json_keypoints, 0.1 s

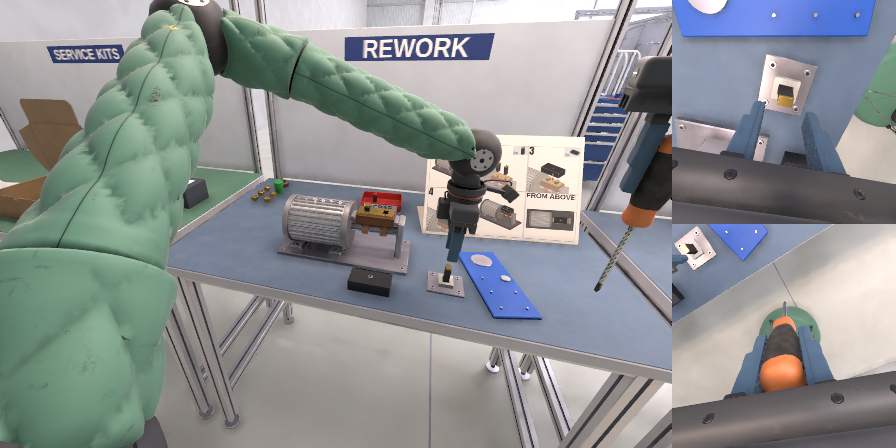R 578 -69 332, 1 0 -100, 4 -100 0, 29. L 707 138 96, 0 0 -100, -95 -32 0, 39. Base. Camera 137 51 449, 72 49 -48, 56 -83 0
{"right": {"points": [577.6, -69.0, 452.5, 577.4, -44.0, 332.6, 579.2, -93.0, 332.4]}, "left": {"points": [707.2, 138.0, 216.4, 679.2, 128.5, 96.4, 735.1, 147.4, 96.4]}, "base": [0.0, 0.0, 0.000]}

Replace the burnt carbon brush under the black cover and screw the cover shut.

{"right": {"points": [577.5, -69.0, 452.8, 577.8, -58.6, 332.8, 578.5, -78.6, 332.8]}, "left": {"points": [706.1, 136.9, 194.7, 678.1, 127.0, 74.7, 733.7, 146.9, 74.7]}}
